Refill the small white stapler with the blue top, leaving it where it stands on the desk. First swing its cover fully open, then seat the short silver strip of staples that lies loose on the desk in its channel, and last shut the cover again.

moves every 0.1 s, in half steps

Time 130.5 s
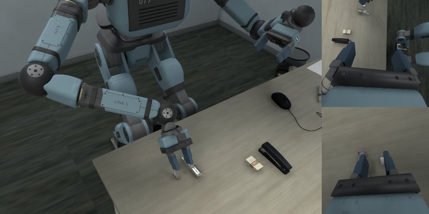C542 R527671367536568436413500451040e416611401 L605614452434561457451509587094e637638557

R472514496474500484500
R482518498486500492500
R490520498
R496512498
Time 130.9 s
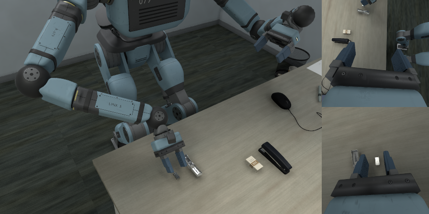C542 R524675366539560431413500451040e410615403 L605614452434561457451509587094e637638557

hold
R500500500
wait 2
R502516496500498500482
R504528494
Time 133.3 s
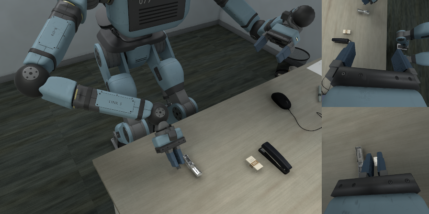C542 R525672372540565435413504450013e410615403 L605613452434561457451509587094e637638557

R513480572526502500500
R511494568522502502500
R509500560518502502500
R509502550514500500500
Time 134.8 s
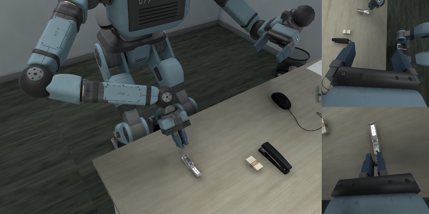C542 R530671388538576447412512453013e414615402 L605613452434561457451509587094e637638557

R527512458
R522512464
R512514474
R506518488
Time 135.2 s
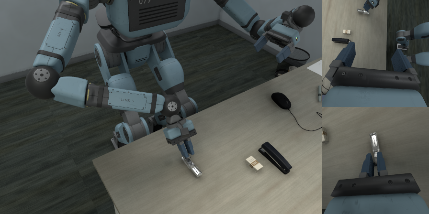C542 R534675381538576448412512453013e419615402 L605614452434561457451509587094e637638557

R502518496
R500512500
hold
R500502500
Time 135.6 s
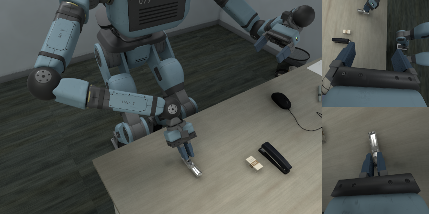C542 R534677381538576448412512453013e419616402 L605614452434561457451509587094e637638557

hold
R498502498
hold
R498502498
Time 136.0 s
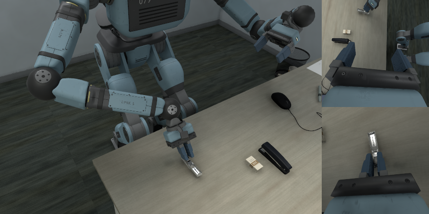C542 R534677381538576448412512453013e419616402 L605614452434561457451509587094e637638557

R500500500498500506500
R500500500494498512500
R502502502492496514500
R504504502494496512500
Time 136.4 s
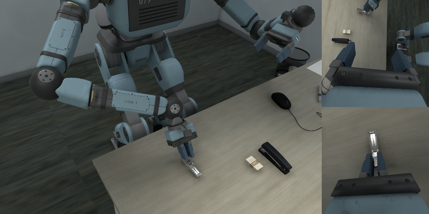C542 R534677381534577445413504451013e422616401 L605614452434561457451509587094e637638557

R502502500496498508500
R500500500
hold
hold
R500500500500500500508
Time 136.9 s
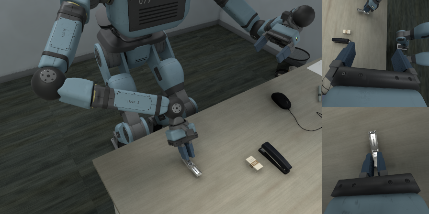C542 R534678381532577444413500451013e423615401 L605614452434561457451509587094e637638557

hold
hold
hold
hold
hold
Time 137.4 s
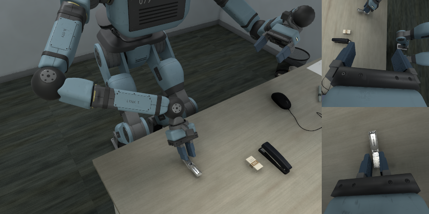C542 R534678381532577444413500450021e423615401 L605614452434561457451509587094e637638557

R502488498500500500512
R502476496
R502476496
R502482496
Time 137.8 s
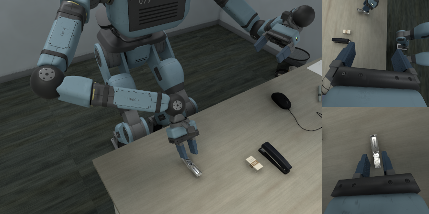C542 R535673380531577444413500451033e423614401 L605614452434561457451509587094e637638557

hold
hold
hold
R508508486512500506500
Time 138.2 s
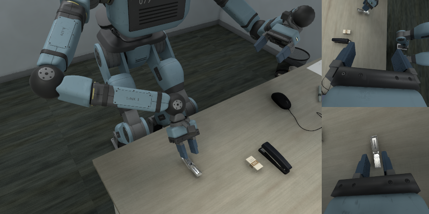C542 R535673380531578445413500450033e423613400 L605613452434561457451509587094e637638557

R516514472524500512500
R518514466528502516500
R518514468528502516500
R516518470528500514500
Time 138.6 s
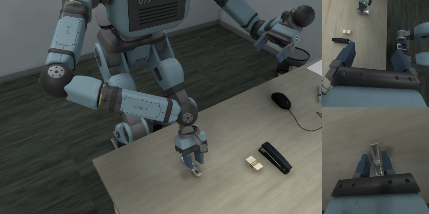C542 R539677372521591463413500451033e431611399 L605614452434561457451509587094e637638557

R514522474528500514500
R512522480524500512500
R508518488516500508500
R502510494508500504500
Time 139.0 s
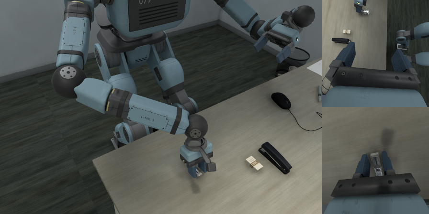C542 R541681369513596477413501451033e440612399 L605614452434561457451509587094e637638557

hold
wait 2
R500500500500500500468
hold
hold
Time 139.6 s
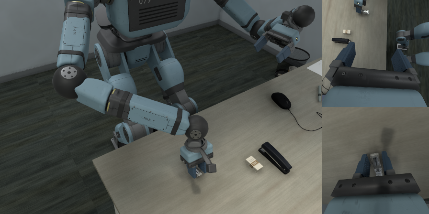C542 R541681368513597478413501451033e440612400 L605614452434561457451509587094e637638557

hold
hold
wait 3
R500500500488500496500
R498498500478500488500
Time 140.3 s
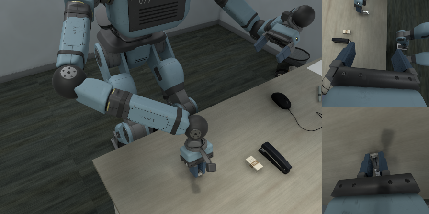C542 R541681368514596475413500451019e439612400 L605614452434561457451509587094e637638557

R496494502468500482500
R496492504462500480500
R496492506460500477500
R496492506458500477500
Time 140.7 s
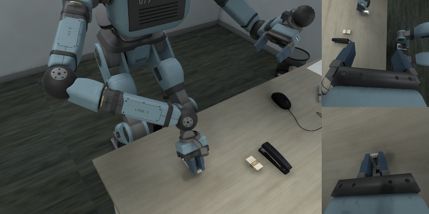C542 R541678369528582450413500451019e431613400 L605614452434561457451509587094e637638557

R496494508458500477500
R496494510460500477500
R494494510460500477500
R494496512458500477500
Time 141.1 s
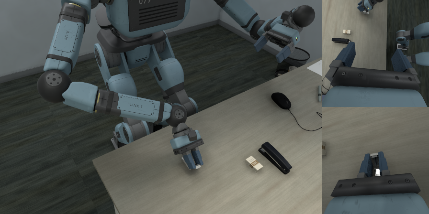C542 R540675371540556428413500452019e425620403 L605614452434561457451509587094e637638557

R494496512458500477500e486534518
R492498514462500480500e490530516
R494500514468498482500
R496500512474498486500
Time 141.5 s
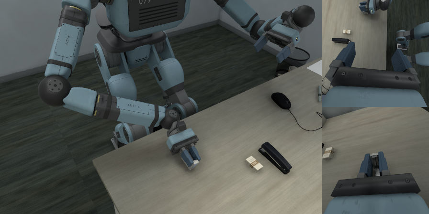C542 R539674373547528416413500452019e423627407 L605614452434561457451509587094e637639557

R496502508
R498504504498500498500
hold
hold
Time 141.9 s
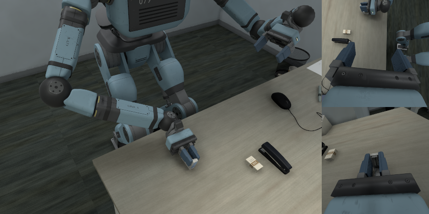C542 R538674374548518414413501451019e423629408 L605613452434561457451509587094e637638557

R500502502500500502513
R500500502
hold
hold
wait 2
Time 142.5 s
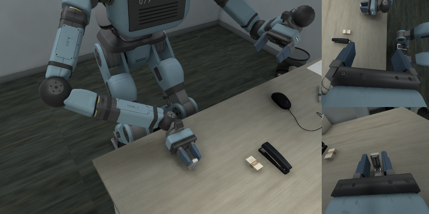C542 R538674374548518414413500451032e423629407 L605614452434561457451509587094e637638557

hold
R500498496514500506500
R502496496528500514500
R502492496538500520500
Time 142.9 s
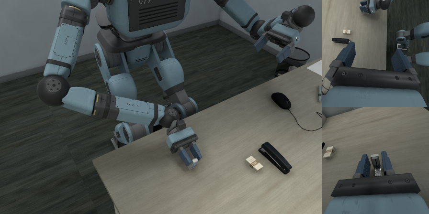C542 R538673373546534418413500451032e422626406 L605614452434561457451509587094e637638557

R504492494544500525500
R504494494548500527500
R504498496550500529500
R502498496550500529500
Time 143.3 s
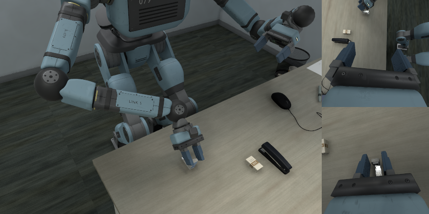C542 R539672372537565434413500451032e425616401 L605614452434561457451509587094e637638557

R502498496550500529500
R500500496552502529500
R502502498550502527500
R502504498542500523500
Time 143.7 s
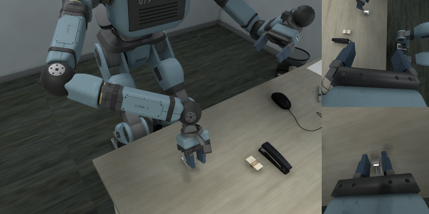C542 R539672371520591464412500452032e433609398 L605614452434561457451509587094e637638557

R500506500532500516500
R500502500518500508500
hold
hold
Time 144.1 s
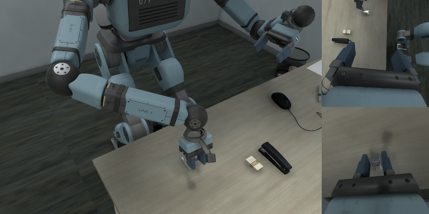C542 R540672371513597478413501451032e437608398 L605613452434561457451509587094e637638557

hold
R500502500500500500494
hold
hold
R500500500500500500494
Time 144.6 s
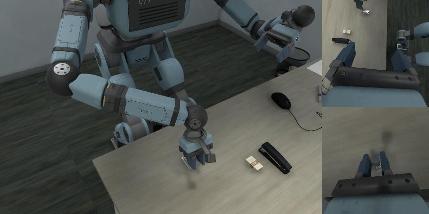C542 R540673371513597478413501451026e437608398 L605614452434561457451509587094e637638557

hold
R500500500500500500494
hold
hold
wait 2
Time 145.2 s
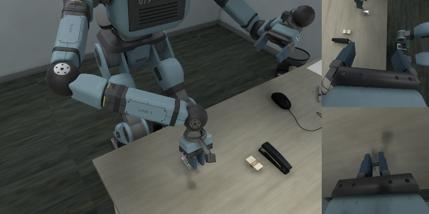C542 R540673371513597478413501451019e437608398 L605614452434561457451509587094e637638557

R498500504488500496500
R496498508476500488500e474494498
R492498512468500482500
R490498514464500480500
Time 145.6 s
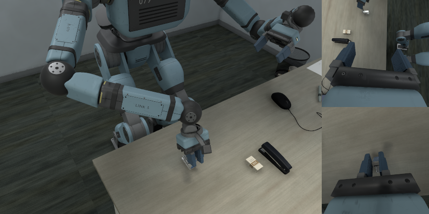C542 R539672372521591463413500451019e432608398 L605613452434561457451509587094e637638557

R490500516462500480500
R492500518460500477500
R492502518460500477500
R490504518460500477500
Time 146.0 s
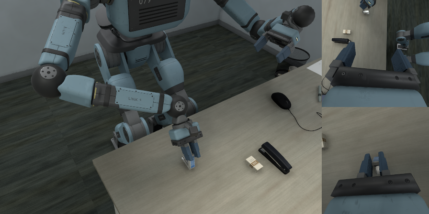C542 R537671376535570437413500451019e424613400 L605614452434561457451509587094e637639557

R490506516460500477500
R490506516460500477500
R490508516460500477500
R492508516460500479500
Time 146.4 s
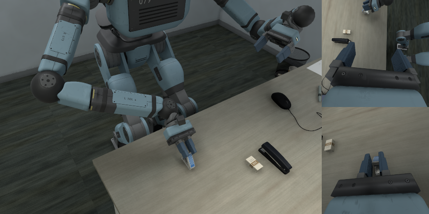C542 R535672379545540420413500451019e420622404 L605614452434561457451509587094e637639557

R494508514466500482500
R494508510476500486500
R494510508492500496500
R496512506508500506500
